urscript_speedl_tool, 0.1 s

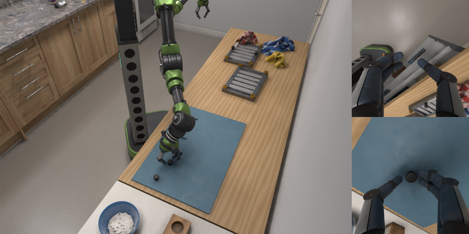R -31 1004 752, 0 100 0, 89 0 46, 33, tips 0 -25 146, 12 25 146, -12 25 146. L 215 905 2145, 0 100 0, 98 0 21, 30, tips 0 24 145, 12 -23 146, -12 -23 147. Base. Camera 1904, 0 69 72, 100 0 0

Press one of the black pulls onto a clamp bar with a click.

speedl(in_tool([0.000, 0.000, 0.000, 0.00, 0.00, 0.00]), a=5) # right
rq_move(189) # right
set_thumb([0.000, 0.000, 0.000]) # right
set_index([0.000, 0.000, 0.000]) # right
set_middle([0.000, 0.000, 0.000]) # right
speedl(in_tool([0.000, 0.000, 0.000, 0.00, 0.00, 0.00]), a=5) # left
rq_move(195) # left
set_thumb([0.000, 0.000, 0.000]) # left
set_index([0.000, 0.000, 0.000]) # left
set_middle([0.000, 0.000, 0.000]) # left
set_base([0.000, 0.000, 0.00])
